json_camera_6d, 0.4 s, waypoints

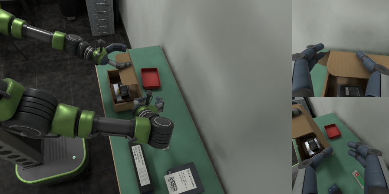R 21 13 769, 22 -35 91, 97 19 -15, 36, tips 0 -27 145, 12 25 147, -12 26 147. L -96 -193 874, 93 -9 36, 27 83 -49, 79, tips 0 49 146, 12 -48 147, -12 -47 147. Base. Camera 876, 10 -51 -86
{"right": {"position": [0.021, 0.013, 0.769], "rotation": [0.124, -0.916, -0.382, 0.969, 0.195, -0.154], "gripper": 0.036, "thumb": [0.000, -0.027, 0.145], "index": [0.012, 0.025, 0.147], "middle": [-0.012, 0.026, 0.147]}, "left": {"position": [-0.096, -0.193, 0.874], "rotation": [0.255, -0.549, -0.796, 0.266, 0.831, -0.488], "gripper": 0.079, "thumb": [0.000, 0.049, 0.146], "index": [0.012, -0.048, 0.147], "middle": [-0.012, -0.047, 0.147]}, "base": [0.000, 0.000, 0.000]}

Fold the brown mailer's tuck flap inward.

{"right": {"position": [0.021, 0.013, 0.770], "rotation": [0.124, -0.916, -0.382, 0.969, 0.195, -0.153], "gripper": 0.036, "thumb": [0.000, -0.026, 0.146], "index": [0.012, 0.026, 0.147], "middle": [-0.012, 0.026, 0.147]}, "left": {"position": [-0.111, -0.191, 0.874], "rotation": [0.269, -0.533, -0.802, 0.273, 0.841, -0.467], "gripper": 0.079, "thumb": [0.000, 0.048, 0.146], "index": [0.012, -0.048, 0.147], "middle": [-0.012, -0.048, 0.147]}, "base": [0.000, 0.000, 0.000]}
